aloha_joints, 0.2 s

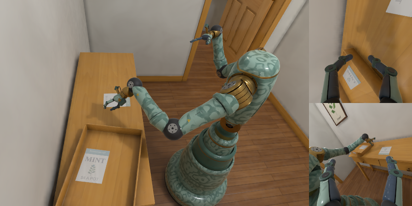R joints 34 22 13 123 107 -89 85, 344 -106 286, 11 99 -7, 92 -13 -36, 83, tips 0 -50 96, 0 49 97. L joints 43 50 -26 89 19 -87 72, 491 413 86, 41 53 -74, -34 -67 -66, 25, tips 0 18 96, 0 -18 97. Torso joints 330. Camera 34 823 779, 33 -61 -72, -80 -58 12
[0.751, 0.875, -0.457, 1.553, 0.336, -1.524, 1.252, 0.30, 0.000, 0.018, 0.096, 0.000, -0.018, 0.097, 0.594, 0.377, 0.222, 2.148, 1.873, -1.555, 1.481, 1.00, 0.000, -0.050, 0.096, 0.000, 0.049, 0.097, 0.330]

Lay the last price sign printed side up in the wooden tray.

[0.794, 0.842, -0.490, 1.539, 0.388, -1.496, 1.125, 0.31, 0.000, 0.018, 0.096, 0.000, -0.018, 0.097, 0.594, 0.377, 0.222, 2.148, 1.873, -1.555, 1.481, 1.00, 0.000, -0.049, 0.096, 0.000, 0.049, 0.097, 0.330]
